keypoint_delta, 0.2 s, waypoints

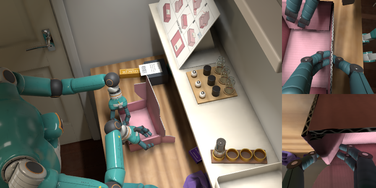R -55 1546 937, 65 74 18, -28 1 96, 41, tips 0 -28 145, 12 33 146, -12 28 146. L -184 1554 1039, 15 87 -48, -96 1 -28, 0, tips 0 11 144, 12 -3 145, -12 -3 144. Base. Camera 1595, -5 79 62, 100 6 0

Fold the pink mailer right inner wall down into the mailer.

R508509499493504507497504492t500503499i500493499m500498499 L499513501497501501497501501t500479489i500517492m500515494 B500500500
